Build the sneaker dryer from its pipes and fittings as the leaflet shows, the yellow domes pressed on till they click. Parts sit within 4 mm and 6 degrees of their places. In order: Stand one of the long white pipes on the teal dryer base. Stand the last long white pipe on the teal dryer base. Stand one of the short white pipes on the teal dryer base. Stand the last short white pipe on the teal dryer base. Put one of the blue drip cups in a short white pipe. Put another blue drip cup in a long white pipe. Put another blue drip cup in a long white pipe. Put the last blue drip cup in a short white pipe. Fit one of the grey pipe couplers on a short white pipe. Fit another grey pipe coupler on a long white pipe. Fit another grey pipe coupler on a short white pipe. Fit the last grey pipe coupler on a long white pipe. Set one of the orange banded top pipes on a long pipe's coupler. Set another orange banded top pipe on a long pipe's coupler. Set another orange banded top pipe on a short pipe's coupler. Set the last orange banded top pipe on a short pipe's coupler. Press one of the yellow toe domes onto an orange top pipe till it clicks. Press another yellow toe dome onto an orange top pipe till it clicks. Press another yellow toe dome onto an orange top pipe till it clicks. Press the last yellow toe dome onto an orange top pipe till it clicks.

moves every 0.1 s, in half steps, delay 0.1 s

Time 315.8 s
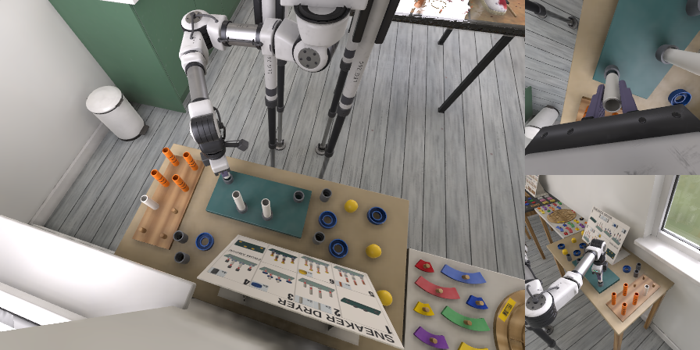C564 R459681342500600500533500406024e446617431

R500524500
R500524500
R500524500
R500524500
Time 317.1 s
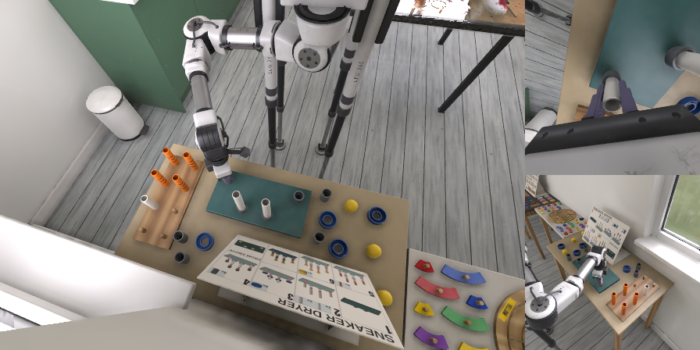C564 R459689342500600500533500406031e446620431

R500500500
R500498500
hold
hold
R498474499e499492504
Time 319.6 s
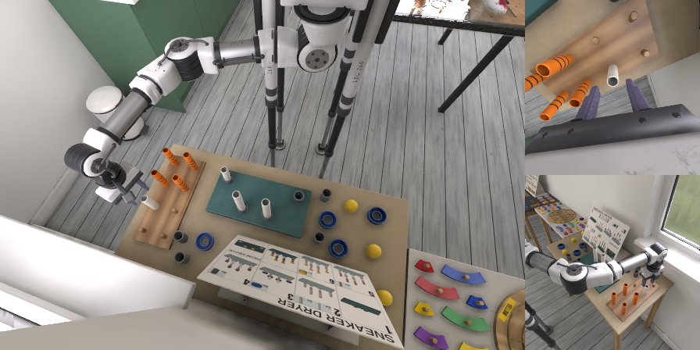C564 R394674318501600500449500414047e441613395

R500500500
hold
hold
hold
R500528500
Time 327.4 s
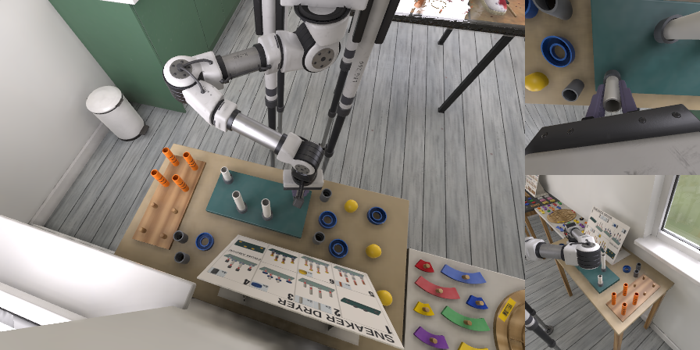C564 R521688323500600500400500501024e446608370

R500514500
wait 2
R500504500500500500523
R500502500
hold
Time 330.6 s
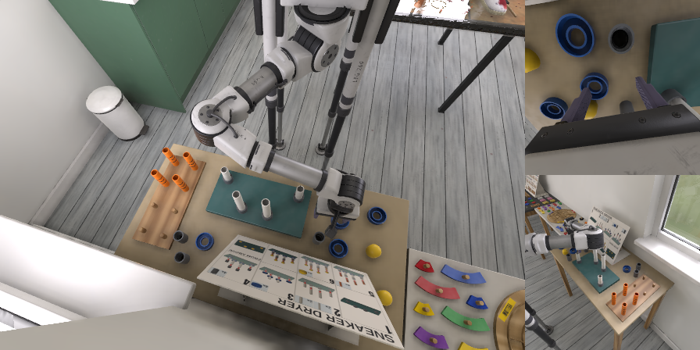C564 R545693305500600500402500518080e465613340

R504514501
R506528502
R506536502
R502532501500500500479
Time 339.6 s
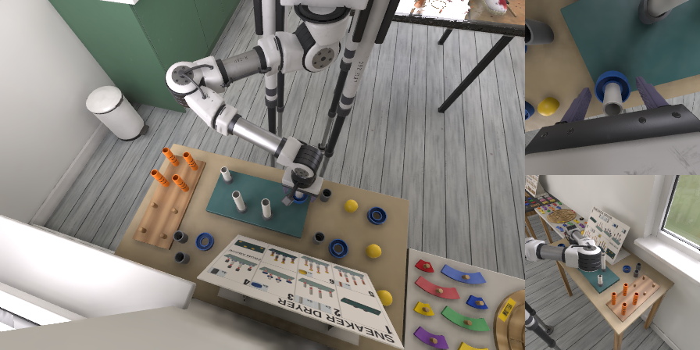C564 R521690323500600500407500536080e446611370

hold
R500474500
R503448499
R515420495496500502500
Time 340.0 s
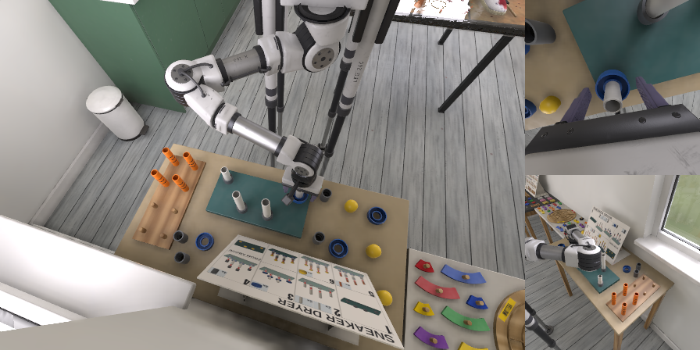C564 R521687323500600500407500536080e446610370

R532412492493500503500
R560426485485498505500
R582452477480500508500
R599488474476500511500
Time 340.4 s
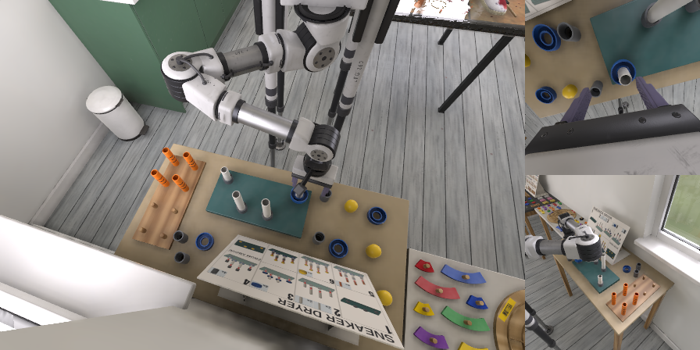C564 R530672321497600492406500535080e449602366

R602514472475500510500
R603530474475498510500
R603534474473500509500
R601536473473500509500
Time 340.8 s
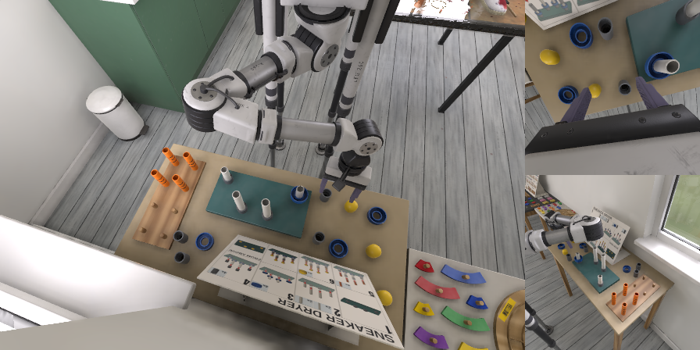C564 R550675316490596475406499535080e465599341

R601536473476500508500
R600536475476500508500
R600538475475500510500
R595538476475498510500
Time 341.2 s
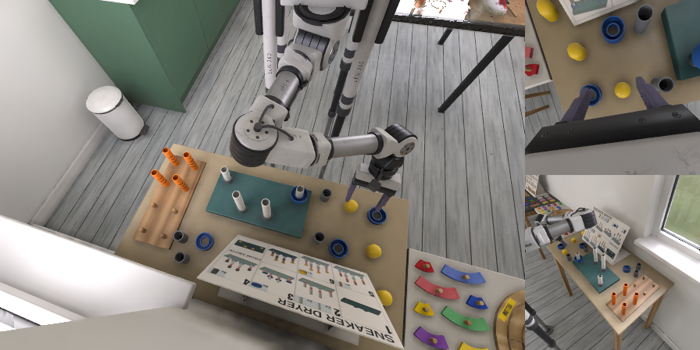C564 R570682311484590459407500536080e490604321

R586538478478498507500
R560538485485500505500
R532536492491500503500
R512522496
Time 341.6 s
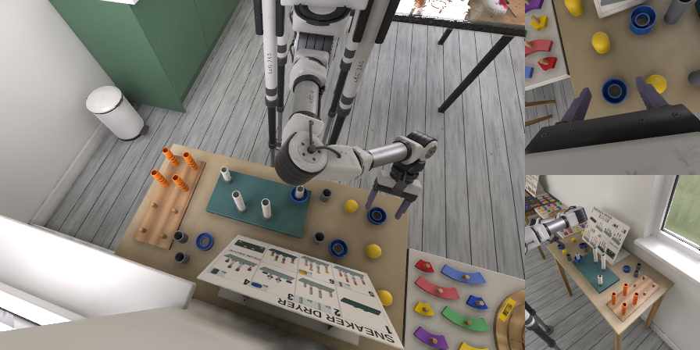C564 R586690307480583447407500536080e515611313

hold
R500500500
hold
hold
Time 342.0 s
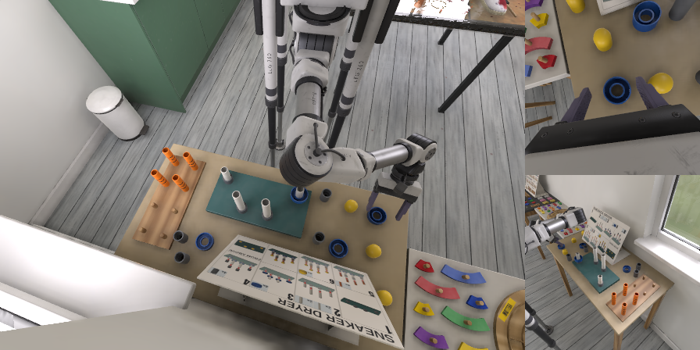C564 R586692307480582446406500535080e517613313

hold
R497516501
R493530503
R493536503
R496530502500500500479
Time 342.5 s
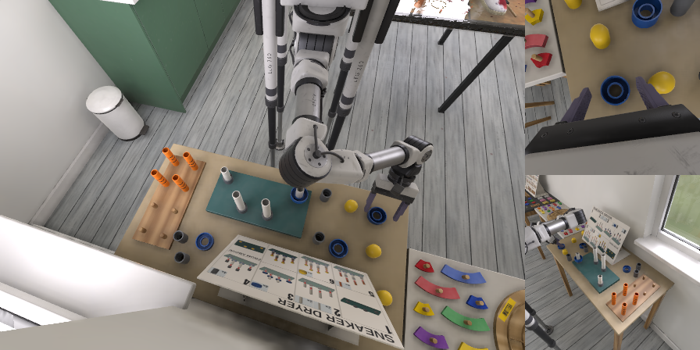C564 R586696307480582446406500535080e517614313

R499526502
R500522500
hold
R500504500
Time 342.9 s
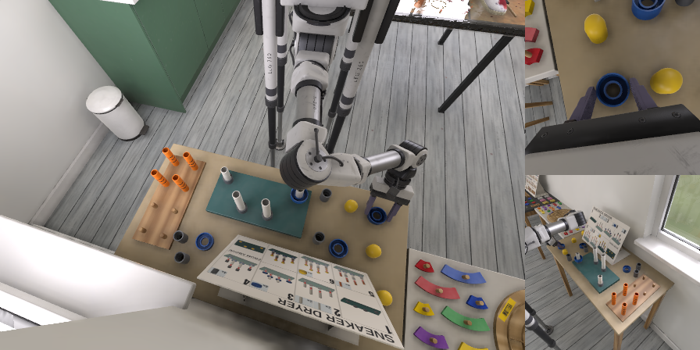C564 R585701307480582446406500535059e518617313

hold
R500500500500500500483
R500500500
hold
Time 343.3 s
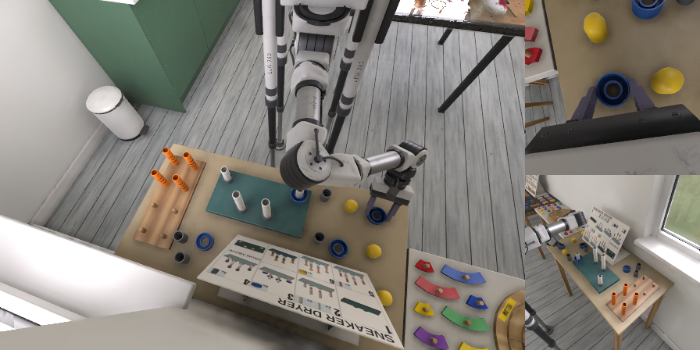C564 R585701307480582446406500535056e518618313

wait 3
R496474499
R487446501500504500500
R461426501500512500500
R433424499500518500500
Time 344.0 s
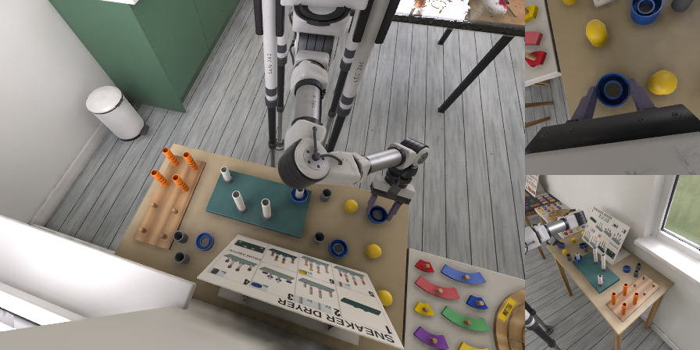C564 R584696307480582446407500536056e516615313

R407430499500524500500
R395442500500528500500
R389450501502530501500
R388452499502532501500e413452546
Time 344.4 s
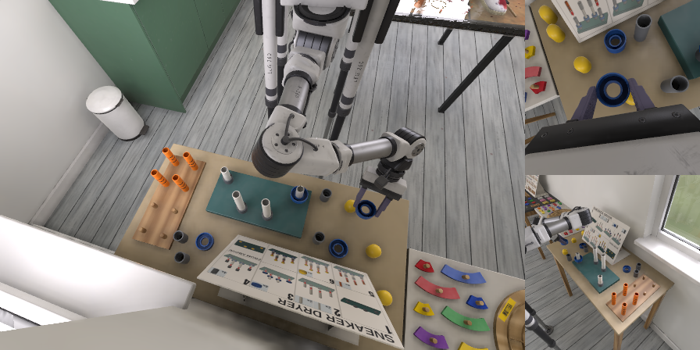C564 R565681307471582451415501552056e495605319

R388452499499532502500e418422552
R387452500499530502500e426418562
R391452502500530500500
R391452502502530501500
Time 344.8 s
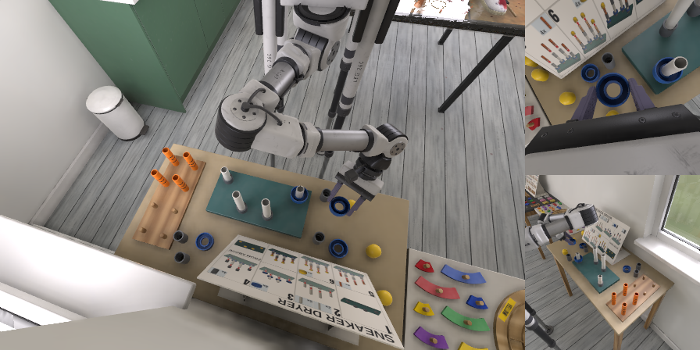C564 R545672307462582457426501567056e483593328

R389452501500530500500
R389452501499530502500
R389454501500532500500
R391454502502532501500e439486589
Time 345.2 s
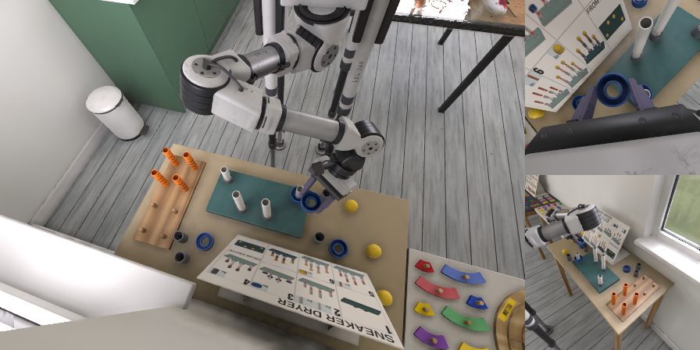C564 R523662307454582466441501581056e466585345

R391462502502530501500e443498587
R396472501499528502500
R415484502499524502500
R440494501499516502500
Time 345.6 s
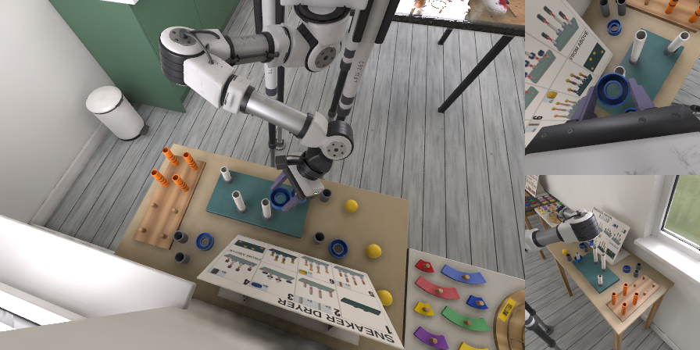C564 R501655308448582477460500591056e454583362

R468500501500508500500
hold
hold
hold
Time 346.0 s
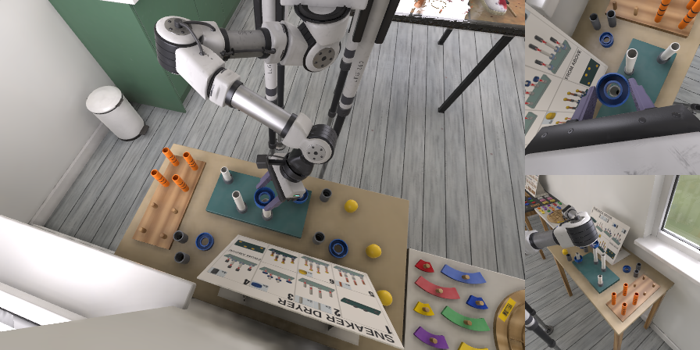C564 R493654308446582481467500594056e452583368

hold
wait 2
R501506498
R501514498
R501520498
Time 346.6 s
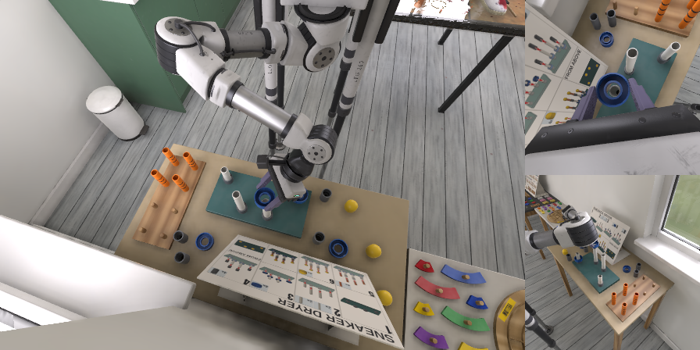C564 R493655308446582481467500594056e452583368

R501520498
R500522500
R500522500
R500524500
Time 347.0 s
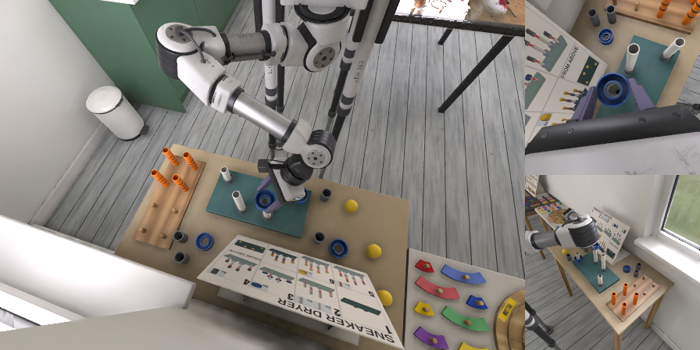C564 R493659308446582481467500594056e452585366

R500526500
R500534500
R500544500
R500558500
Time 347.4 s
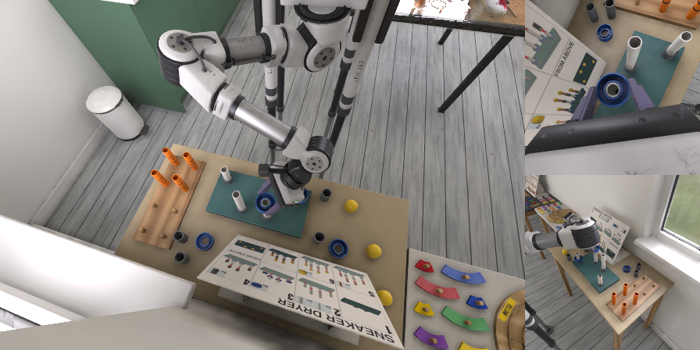C564 R493665308446582481467500594056e452588365

R502568501
R502574501
R502572501
R500560500
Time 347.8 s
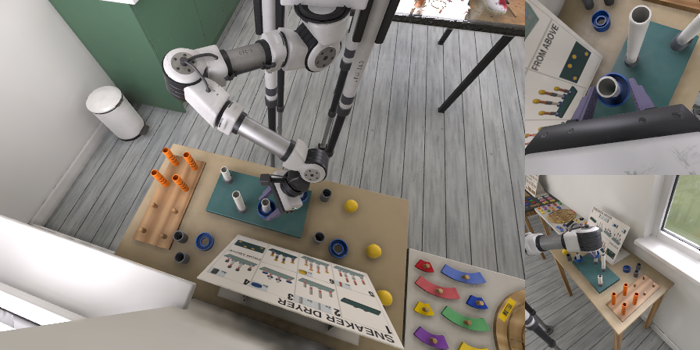C564 R493679307446582481467500594056e452596361

R500548500
R500536500
R502528501
R500514500
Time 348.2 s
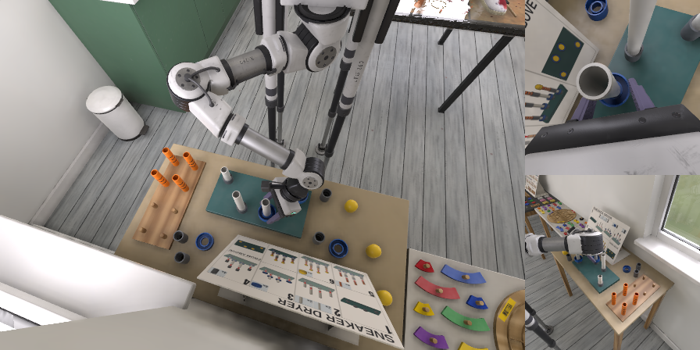C564 R493688307446582481467500594056e452603358

hold
R500506500501500498500
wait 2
R500502500501500498524
hold
R500500500
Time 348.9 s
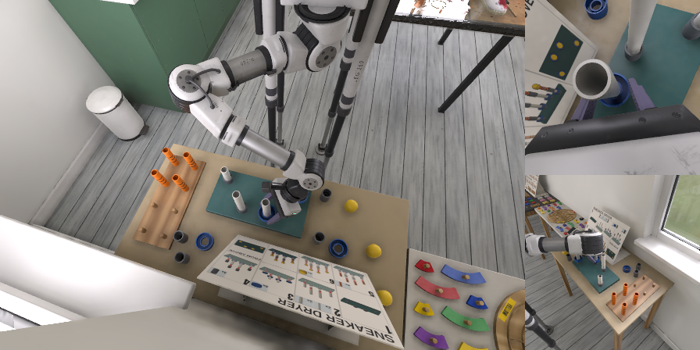C564 R493689307446582481467500594056e452603358

hold
hold
hold
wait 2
R516478505
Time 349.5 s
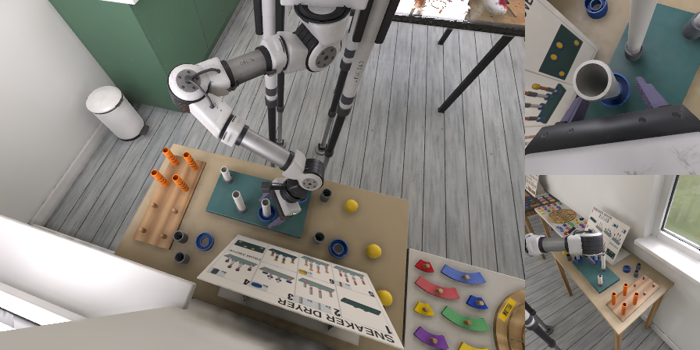C564 R493689307447582481467500594080e452603358

R535456509500498500500
R565440514500496500500
R586438518499494502500
R601440518499494502500e557464427
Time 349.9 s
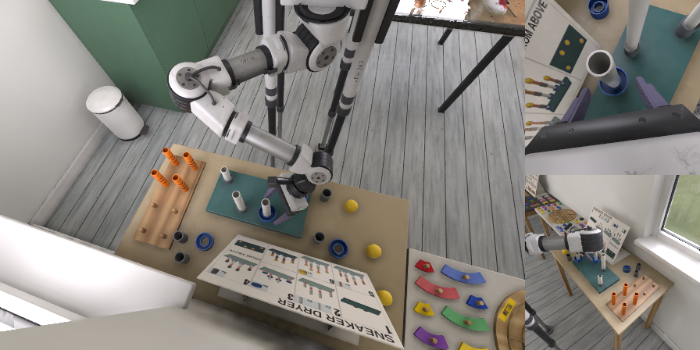C564 R500682309447582481466500594080e454601355

R603448510500492500500e570450422
R607468494502492501500e589446412
R609494476502492501500e601468408
R600524453500492500500e598502416
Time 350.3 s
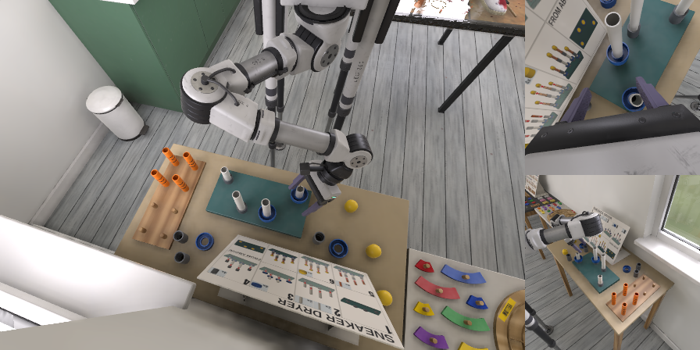C564 R521671311447582477461500592080e468592340

R588546438500492500500
R572560427500492500500
R563562419500492500500
R554562414498492499500
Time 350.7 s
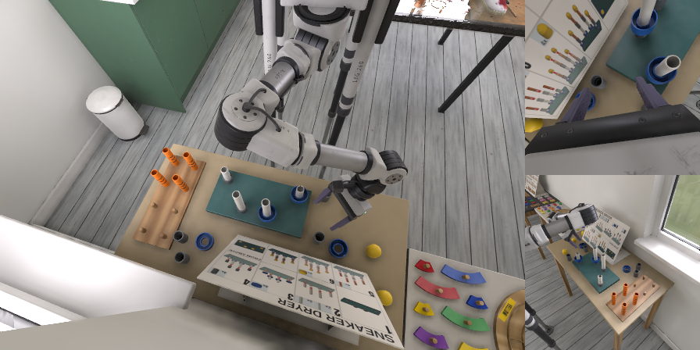C564 R539679300448582475456499590080e486596325

R546558415498492499500
R533546431
R521530449
R510516473
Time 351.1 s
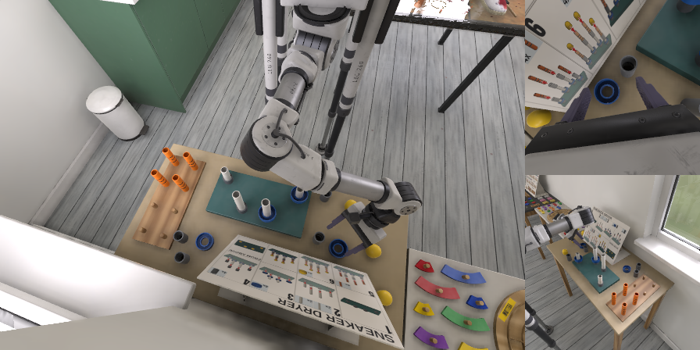C564 R549690284449582473452500588080e498605318

R502506489500498500500
hold
hold
hold
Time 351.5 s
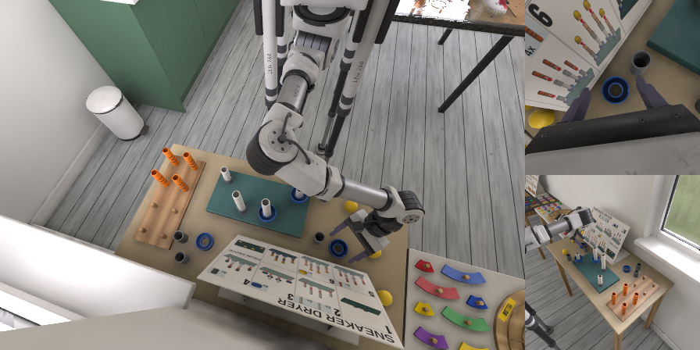C564 R550692281449582472451500587080e500606317

hold
R500514500
R497528501
R497536501
R497532501498500499479
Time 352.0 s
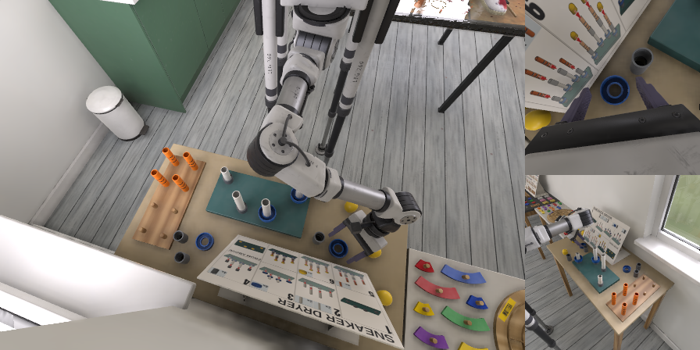C564 R550696281450582472451500587080e500608317

R500526500
R500520500
R500512500
hold
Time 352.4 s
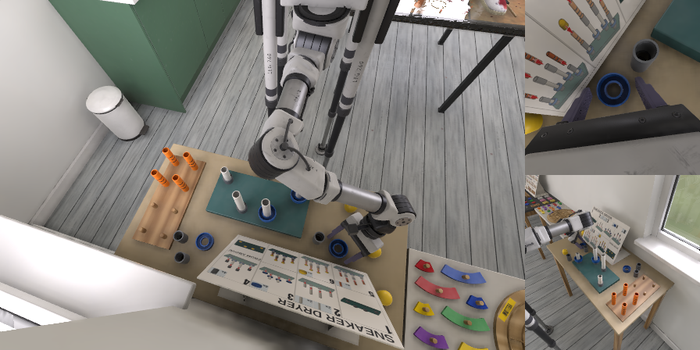C564 R550700281450582472451500587071e501611317

hold
R500500500500500500483
hold
hold
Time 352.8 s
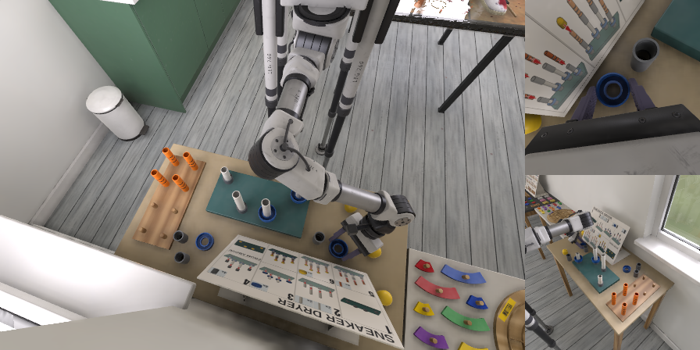C564 R550701281450582472451500587057e501612317

hold
R500472500
R497442501500498500500
R491412503500494500500
R476402511502490501500
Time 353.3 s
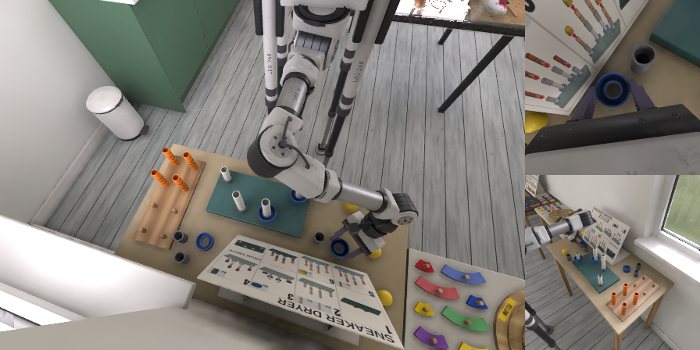C564 R550695281450582471451501587057e499608317

R452406519502480501500
R429420528500470500500
R414432532500462500500
R410436535500460500500
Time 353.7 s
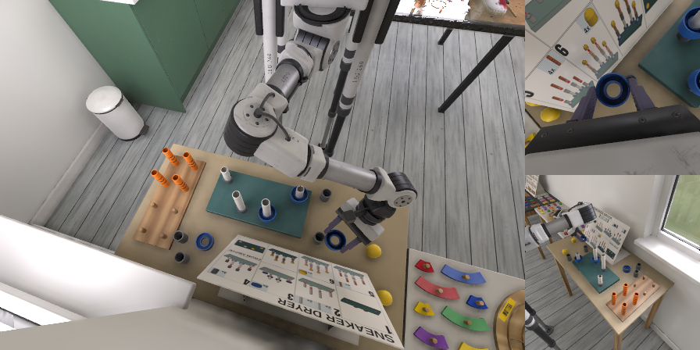C564 R541677284454582465439500579057e487594325

R411438537502460501500e383460617
R413440538502460501500e376496634
R412440536500460500500e383508653
R410442535500460500500e405490670
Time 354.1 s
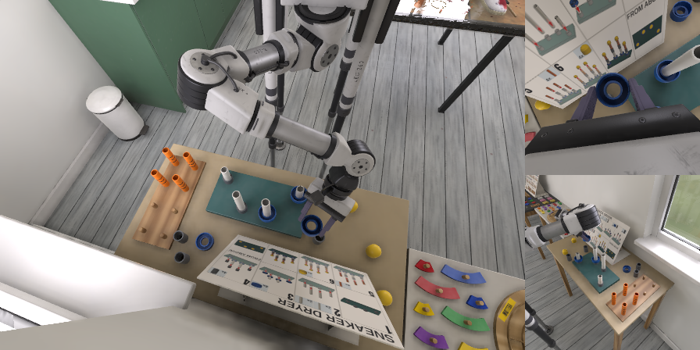C564 R523664292466582454419500559057e463585348

R412446536500460500500
R413456538500460500500
R411472537498460499500
R410490539500460500500
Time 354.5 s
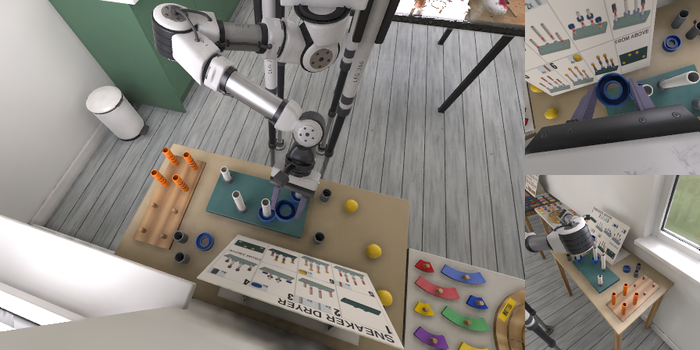C564 R506654299480582446406500534057e447582383

R412502540500460500500
R413506538500460500500e514508643
R413506538500460500500
R418506537499462502500
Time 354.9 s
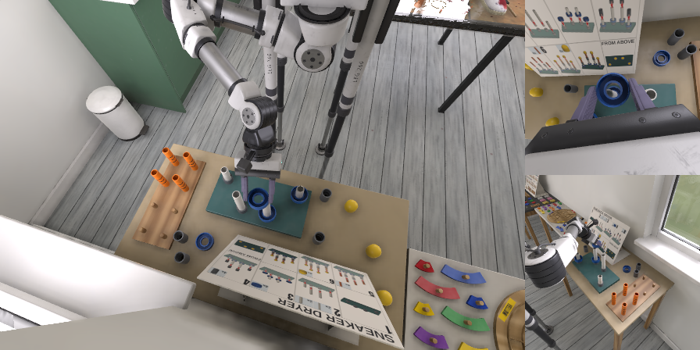C564 R485653308498582443400500504057e447585423

R435504529499470502500
R455504521500478500500
R477502509
R492502504
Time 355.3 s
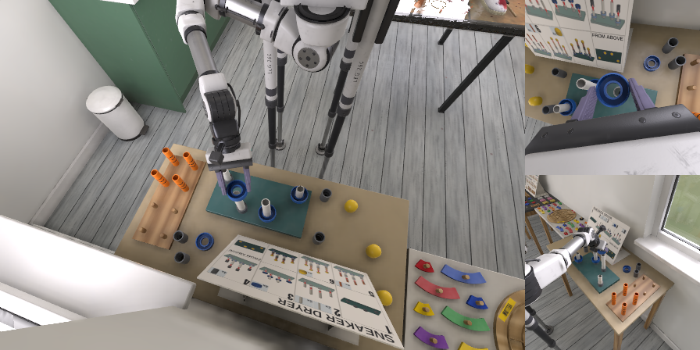C564 R474654313509582443401501484057e449589434

hold
hold
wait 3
R500508500
R498516499
